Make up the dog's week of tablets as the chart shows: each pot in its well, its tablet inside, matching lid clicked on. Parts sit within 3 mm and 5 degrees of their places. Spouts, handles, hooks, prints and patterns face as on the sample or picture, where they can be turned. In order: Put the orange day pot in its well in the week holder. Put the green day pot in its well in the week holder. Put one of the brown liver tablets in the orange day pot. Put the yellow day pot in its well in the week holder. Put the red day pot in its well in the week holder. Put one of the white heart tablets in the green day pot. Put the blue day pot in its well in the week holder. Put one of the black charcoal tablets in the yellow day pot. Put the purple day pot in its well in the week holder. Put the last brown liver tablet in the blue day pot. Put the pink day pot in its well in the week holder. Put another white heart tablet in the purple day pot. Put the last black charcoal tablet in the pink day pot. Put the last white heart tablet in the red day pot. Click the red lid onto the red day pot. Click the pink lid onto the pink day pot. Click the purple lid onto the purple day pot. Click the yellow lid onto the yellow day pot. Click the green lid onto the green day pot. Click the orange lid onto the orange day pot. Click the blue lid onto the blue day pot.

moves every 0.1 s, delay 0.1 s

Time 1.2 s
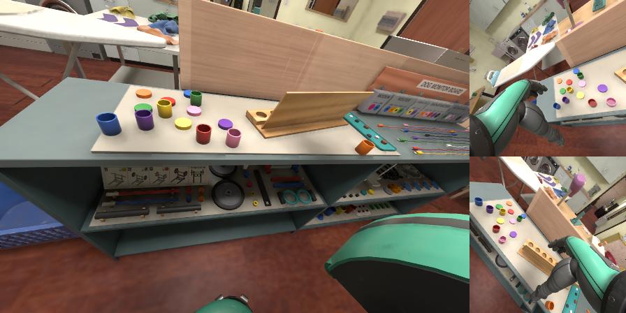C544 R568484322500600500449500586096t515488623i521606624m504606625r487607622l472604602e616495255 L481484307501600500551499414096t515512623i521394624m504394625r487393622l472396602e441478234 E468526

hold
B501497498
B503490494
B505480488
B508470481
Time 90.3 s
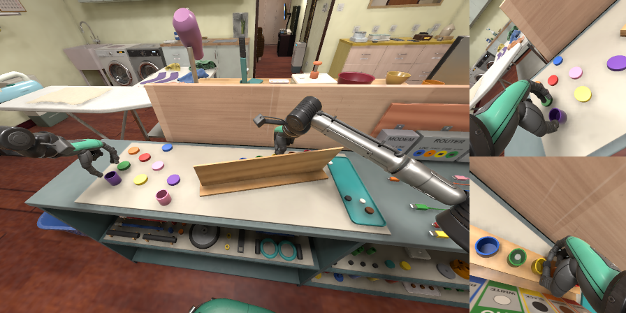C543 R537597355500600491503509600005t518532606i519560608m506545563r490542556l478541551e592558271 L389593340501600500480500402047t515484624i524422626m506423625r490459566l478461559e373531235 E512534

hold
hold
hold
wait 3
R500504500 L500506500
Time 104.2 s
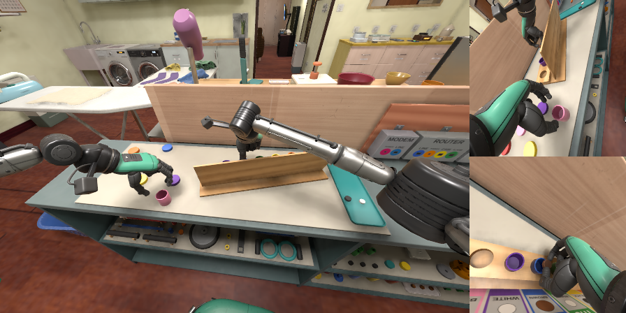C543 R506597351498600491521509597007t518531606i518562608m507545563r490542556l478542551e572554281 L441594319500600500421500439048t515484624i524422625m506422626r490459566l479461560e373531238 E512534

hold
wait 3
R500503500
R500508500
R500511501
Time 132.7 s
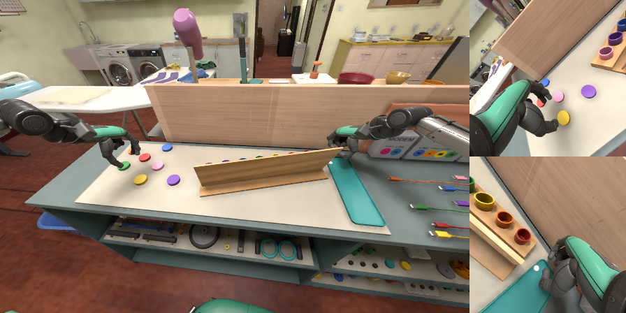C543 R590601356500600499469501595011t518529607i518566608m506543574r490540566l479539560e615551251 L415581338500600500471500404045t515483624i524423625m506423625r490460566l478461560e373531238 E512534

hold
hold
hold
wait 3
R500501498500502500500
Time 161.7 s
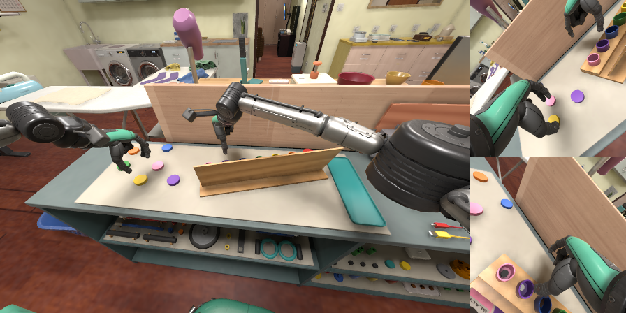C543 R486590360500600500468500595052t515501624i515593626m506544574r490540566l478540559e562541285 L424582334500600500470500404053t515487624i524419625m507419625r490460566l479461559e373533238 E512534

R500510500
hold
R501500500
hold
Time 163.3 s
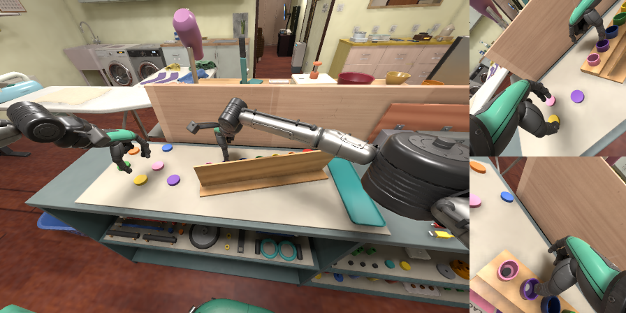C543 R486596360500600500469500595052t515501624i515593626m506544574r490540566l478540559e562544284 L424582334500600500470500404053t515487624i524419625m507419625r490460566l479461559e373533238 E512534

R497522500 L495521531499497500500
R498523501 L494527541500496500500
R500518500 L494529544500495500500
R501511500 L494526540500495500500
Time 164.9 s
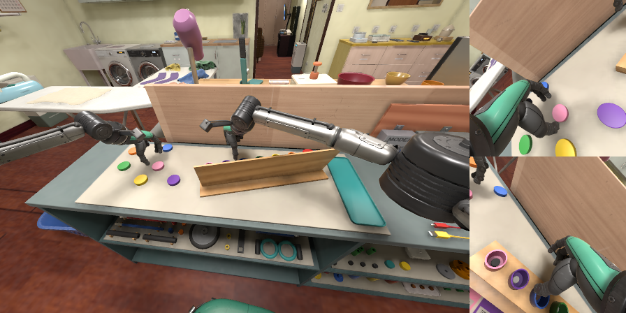C543 R496596361500600500469500595052t515501624i515593626m506544574r490540566l478540559e570544283 L421599359500600500479500402054t515488624i524419625m507418625r490460566l479461559e377538260 E512534

R509500501
hold
hold
hold
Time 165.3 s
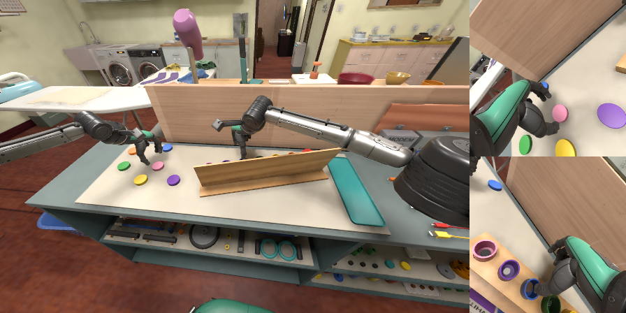C543 R502596362500600500469500595052t515501624i515593626m506544574r490540566l478540559e574545282 L421599358500600500479500402054t515488624i524419625m507418625r490460566l479461559e377538260 E512534

hold
R500500500
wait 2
R500508501 L500507500
R500515503 L500514500
R500521502 L500522499
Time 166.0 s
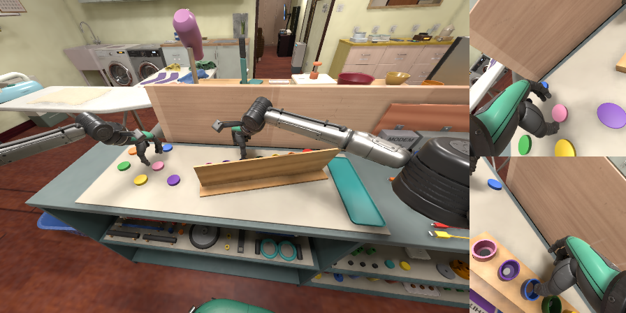C543 R502598362500600500469500595052t515501624i515593626m506544574r490540566l478540559e573545282 L421600359500600500479500402054t515488624i524419625m507418625r490460566l479461559e377538261 E512534

R499521501e498507499 L500525499t500497500i500503500m500503500
R500518500 L500522499t500495500i500505500m500505500
R500510500 L500514499i500505500
R500504499 L501506499t500495500i500505500m500505500
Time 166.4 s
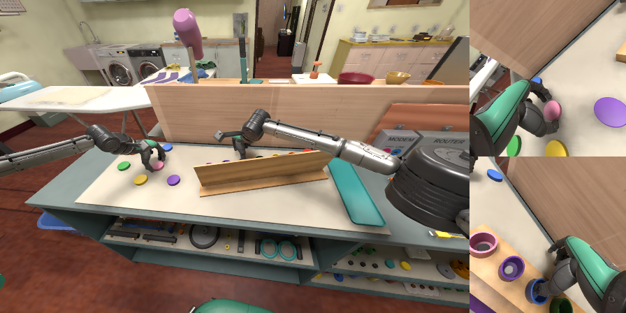C543 R502606363500600500469500595052t515501624i515593626m506544574r490540566l478540559e572548282 L421609358500600499479499402048t515485624i524422625m507422625r490460566l479461559e378539262 E512534

R500501498 Lt500496500i500505500m500505500
R501501498 Lt500496500i500505500m500505500
R502500498 L500500500t501500500i500501500m499500500
R501493498 Lt501495499i499502499m500501499r500500499
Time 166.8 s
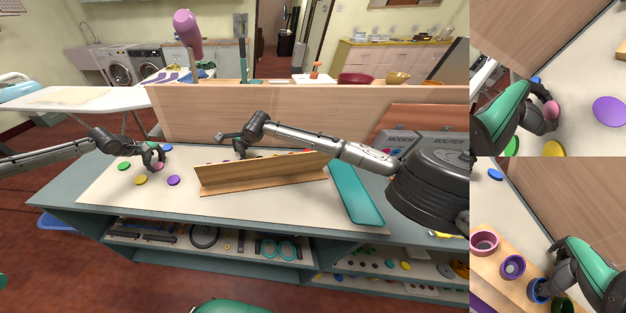C543 R502606363500600500469500595052t515501624i515593626m506544574r490540566l478540559e572549282 L421610358500600500479500402041t515483625i524427626m507426625r490460566l479461559e378540262 E512534

R502484499 Lt501490498i499503499m500503499r500500497l500500498
R508473501 Lt500488498i499505499m500505499
R517470502 Lr500500497l501500497
R529480504 Li500507499m500506499r500500497
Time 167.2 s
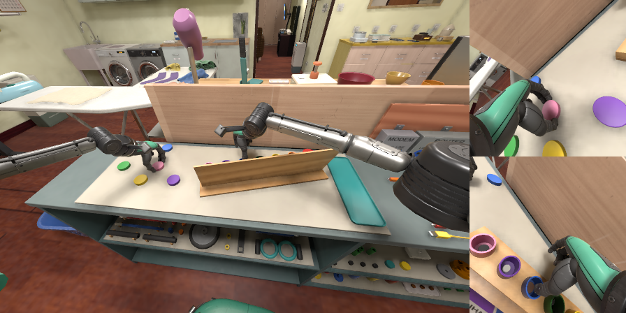C543 R504599362500600500469500595052t515501624i515593626m506544574r490540566l478540559e575547282 L421610358500600500479500402040t515481624i524426625m506426625r490460564l479460557e378540262 E512534

R535493505e522495493 L500500500l501499498
R530502505 Lr500500497l500500498
R520502503
R509501501 Lt501489498r500499497l500500498
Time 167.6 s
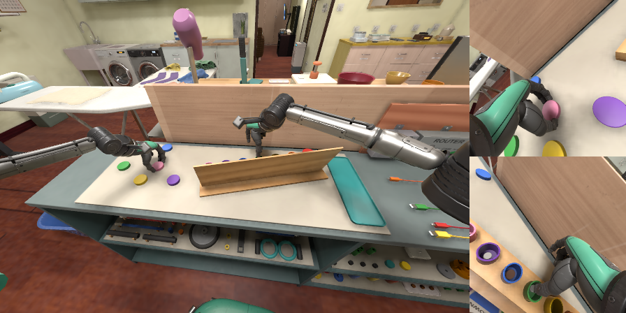C543 R516596364500600500469500595052t515501624i515593626m506544574r490540566l478540559e582544279 L421610358500600500479500402039t515481624i524427625m506426625r490460561l479460555e378540262 E512534

hold
Lr500499497l500499498
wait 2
Lr500499499l500499499
hold
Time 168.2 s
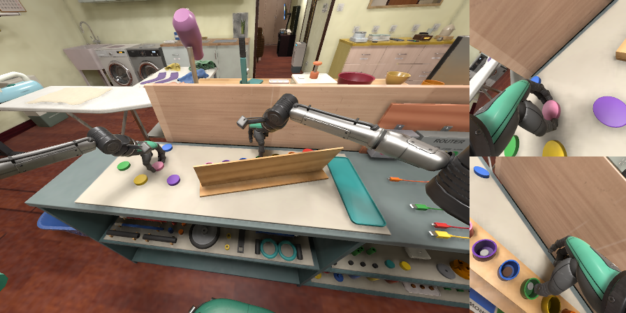C543 R518596364500600500469500595052t515501624i515593626m506544574r490540566l478540559e584545279 L421610358500600500479500402039t515481624i524427625m506426625r490458557l478459552e378540262 E512534

hold
R501507502 L503493499r499499499
R501515505 L508486498500501500500
R501521504 L523482497501505500500
R501521502 L537484494500509500500
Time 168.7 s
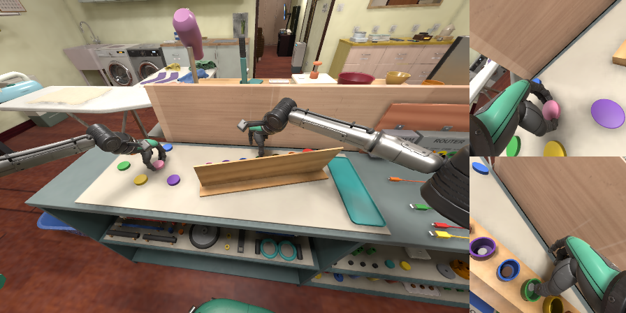C543 R518600365500600500469500595052t515501624i515593626m506544574r490540566l478540559e583546279 L423607358500600500478500402039t515481624i524427625m506426625r490458556l478458551e378539262 E512534

R501518500 L549485492500512500500e505500512
R500511500 L553486491500512500500e507498516
R499504498 L554486490500512500500
R499502496 L553486490500513499500
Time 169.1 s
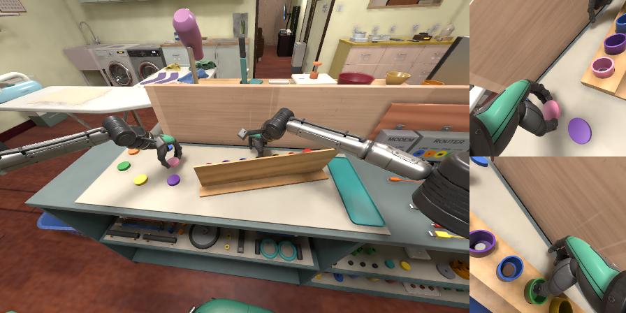C543 R518607366500600500469500595052t515501624i515593626m506544574r490540566l478540559e582549279 L442601354500600500463500407039t515481624i524427625m506426625r489457556l478458551e380539266 E512534

R498500495 L553486490500513499500
R498499495 L553486491500512500500
R499492497 L549487491500511500500
R502482499 L542488492500510499500
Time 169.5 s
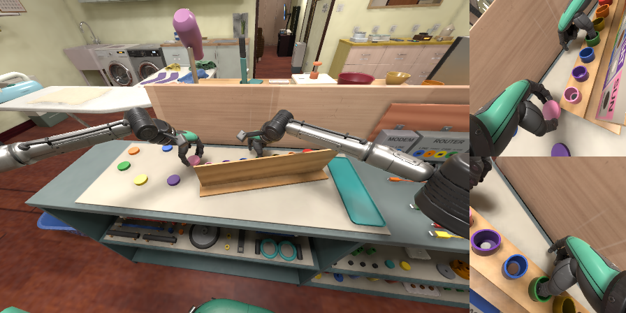C543 R517607364500600500469500595052t515501624i515593626m506544574r490540566l478540559e582550278 L464595350500600500448500415039t515481624i524427625m506426625r489457556l478458551e385540275 E512534

R509472501e508485499 L530492494500507499500
R517469503 L519494497500504500500
R528479505 L509497498500502500500
R535493506
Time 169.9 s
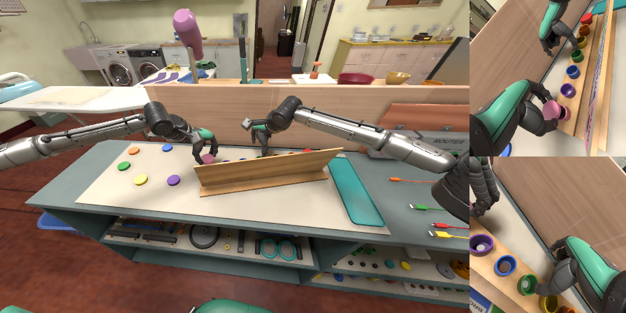C543 R522596365500600500469500595052t515501624i515593626m506544574r490540566l478540559e585545278 L475592348500600500440500420039t515481624i524427625m506426625r489457556l478458551e390541281 E512534

R531502505
R521501504
R510500502 L500500500
hold
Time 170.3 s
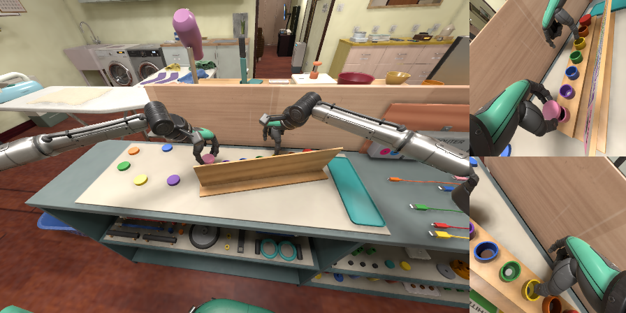C543 R533596367500600500469500595052t515501624i515593626m506544574r490540566l478540559e590545275 L475592348500600500440500420039t515481624i524427625m506426625r489457556l478458551e390541281 E512534

hold
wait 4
R498507497 L500501498502500501500
R498515494501499500500 L500503496505500501500
R498522495 L501506494507500502500
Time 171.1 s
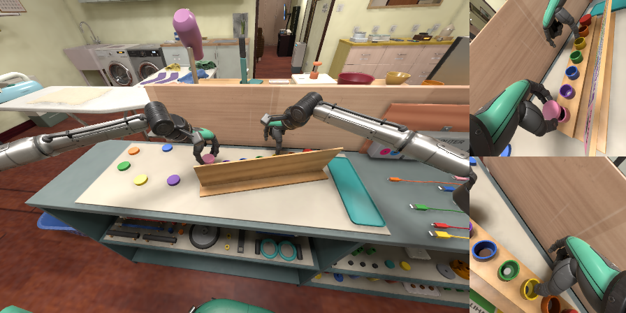C543 R533597366500600500469500595052t515501624i515593626m506544574r490540566l478540559e591545275 L475593348500600501440501420039t515481624i524427625m506426625r489457556l478458551e390541281 E512534

R499522498e500507499 L501508492509500502500
R500518500 L501508492508500502500
R500511500 L501507494507500502500
R500505501 L501504497
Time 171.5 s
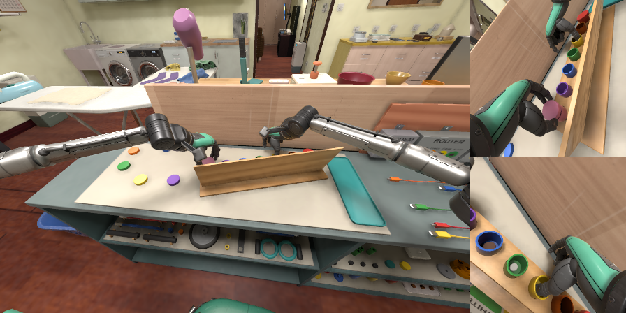C543 R532605365500600500468500595052t515501624i515593626m506544574r490540566l478540559e591548274 L475595346498599512440508421039t515481624i524427625m506426625r489457556l478458551e388542279 E512534

R501501503 L500504498
R502501504 L500503501
R503499504 L499503504
R502492503 L499503504497500499500
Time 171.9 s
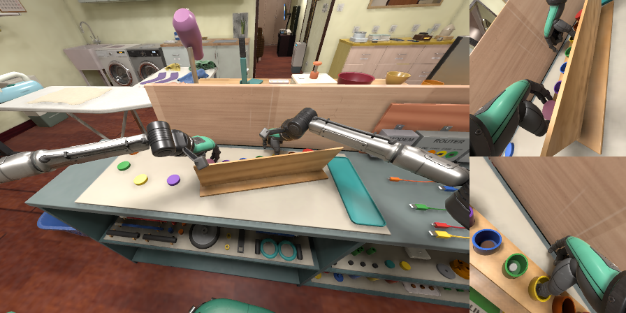C543 R533606366500600500468500595052t515501624i515593626m506544574r490540566l478540559e590549275 L476597345496599515440510421039t515481624i524427625m506426625r489457556l478458551e388543279 E512534

R501482500 L499503503493500498500e503496504
R503472495500496500500 L500502502490500498500
R506470488500490500500 L500501501489500498500
R512481479500485500500
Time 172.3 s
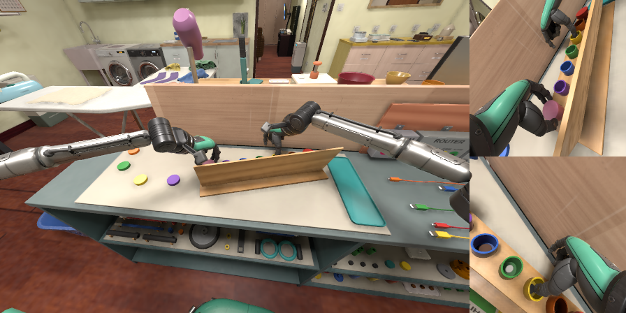C543 R534600366500600500466500594052t515501624i515593626m506544574r490540566l478540559e592547274 L475599346498600507440505420039t515481624i524427625m506426625r489457556l478458551e389542280 E512534

R516494474500482500500 L500500500497500499500
R517502481500480500500
R515502494500480500500
R512502510499481500500 L500500500
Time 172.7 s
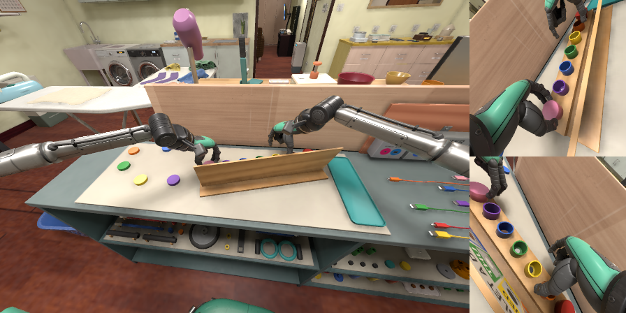C543 R539596358500600501445499584052t515501624i515593626m506544574r490540566l478540559e600546268 L475599346500600500440500420039t515481624i524427625m506426625r489457556l478458551e389542281 E512534

R509501520499483500500
R505500520500488500500
R504499513500492500500
R502499506
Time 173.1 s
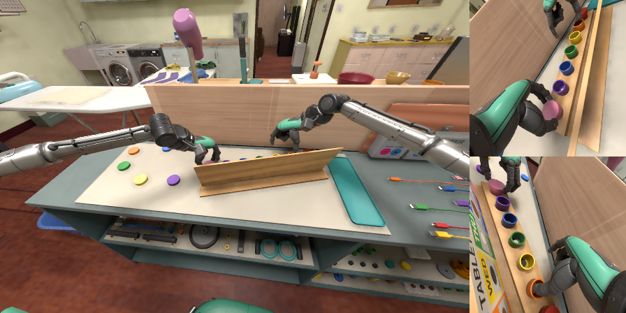C543 R543596364500600500428500569052t515501624i515593626m506544574r490540566l478540559e595548271 L476599346500600500440500420039t515481624i524427625m506426625r489457556l478458551e390542281 E512534

hold
hold
hold
hold
hold
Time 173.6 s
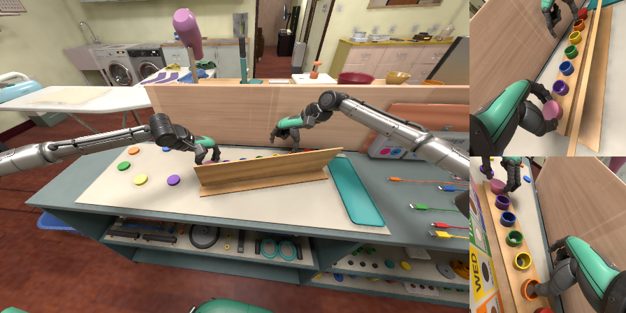C543 R543596365500600500425500567052t515501624i515593626m506544574r490540566l478540559e593548273 L475599346500600500440500420039t515481624i524427625m506426625r489457556l478458551e390542281 E512534

hold
R502507501e500499500 L500499500500501500500t500494499i499503499m500503499
R504514503 L500499500500502501500t501500500i500501500m500501500
R504520503 Lt500501500i500499500m500499500
R502521501 L500499500500501500500t500501500i500498500m500498500
R500517500 L500498500t500502500i500497500m500497500
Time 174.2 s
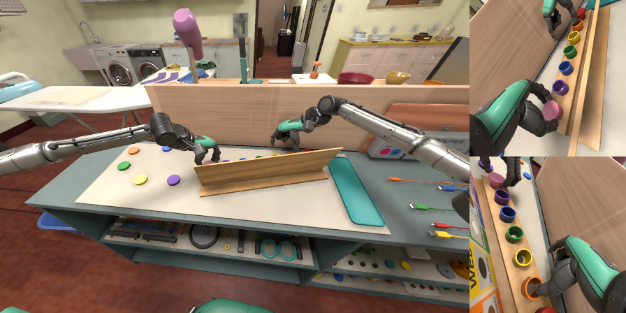C543 R545601366500600500425500567052t515501624i515593626m506544574r490540566l478540559e592549273 L475599346499600500438500421042t515483624i524427625m506426625r489457556l478458551e390542281 E512534

R499511499 L500495500t500502500i500497500m500497500
L500491500t500504500i500495500m500495500r500500503l501502502
R499502498 L498488497500500499500t500503500r500501504l501502503
R498501498 L489491486r500502507l501502506
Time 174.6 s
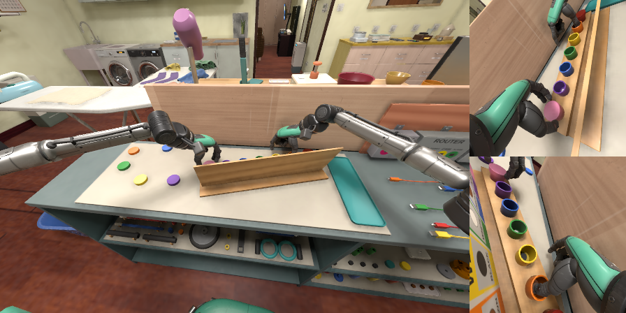C543 R544606366500600500425500567052t515501624i515593626m506544574r490540566l478540559e592552273 L476597346499600500438500421048t515485624i524423625m507422625r489458556l478459552e390541281 E512534

R497499498 L481497476
R498492498 L484507480r500500504
R499484499 L494515491r500500502l500500502
R501477500500504500500 L500518499r500500502l500500502
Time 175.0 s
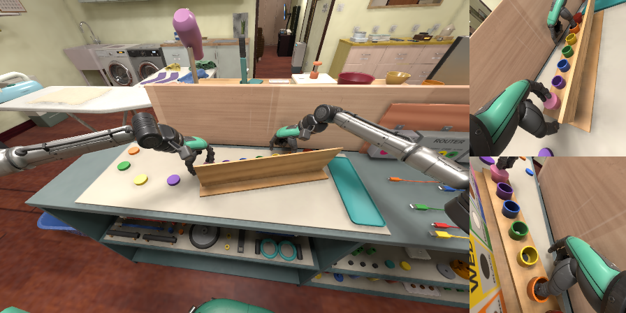C543 R544605365500600500425500567052t515501624i515593626m506544574r490540566l478540559e592551273 L470596340500600501438501421052t515487624i524420625m507419625r490459563l479461557e384540274 E512534

R502475501500508500500 L500519500i499498500
R502480501500513500500 L498519499r500500502
R501487502500517500500 L498516499i500495501
R501492503500519500500e509488496 L498503499i500495502m501496502
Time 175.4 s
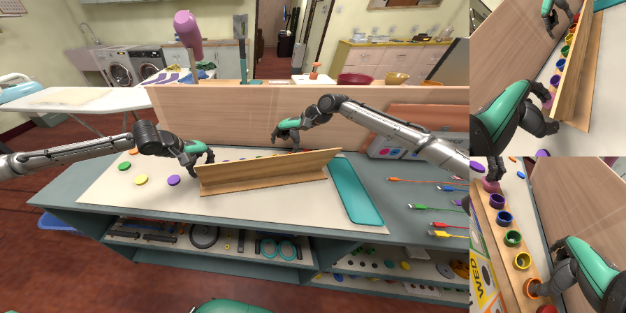C542 R544596366500600501432499574052t515501624i515593626m506544574r490540566l478540559e595548273 L471598340502600504438504422050t515487624i524423624m506422624r490459565l478461559e384541274 E512534

R502493503500519500500e508488497 L498490499t500501500i500493502m501495502
R504493502500519500500e506489497 L496484500497499503500m501495502
R507493499500519500500 L492484501498497502500i500498500m500498500
R513494498500519500500 L480493500499491501500i500502499m500501499
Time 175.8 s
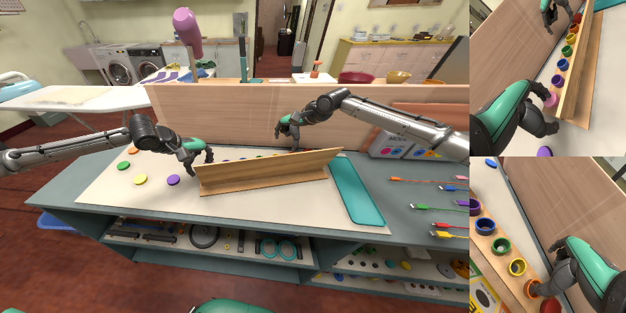C543 R545593365500600500454500589052t515501624i515593626m506544574r490540566l478540559e598543270 L469594339500600501438501421056t515488624i524416626m507417626r490459566l478461559e383540272 E512534

R521499498500519500500 L468502500500484500500
R526501499500519500500 L460508500500480500500i500502500
R528502499500518500500 L458509500500480500500
R525502499500517500500 L460509500500481500500
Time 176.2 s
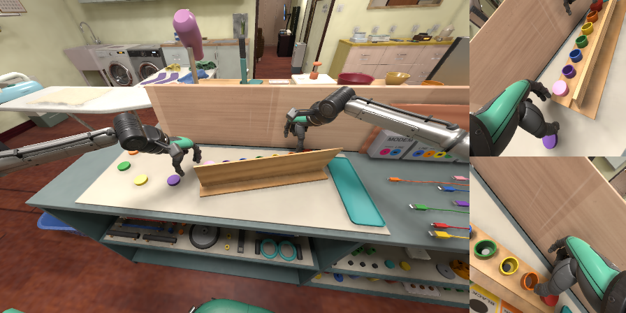C543 R553592365500600501480499598052t515501624i515593626m506544574r490540566l478540559e601542268 L458595339500600500454500411055t515488624i524418625m507418625r490459566l478461559e380539266 E512534

R522502499500515500500 L464508500500484500500
R516501499499510500500 L474506500500488500500
R511501499499506500500e502496499 L483504500500492501500
R505500500500503500500 L492502500
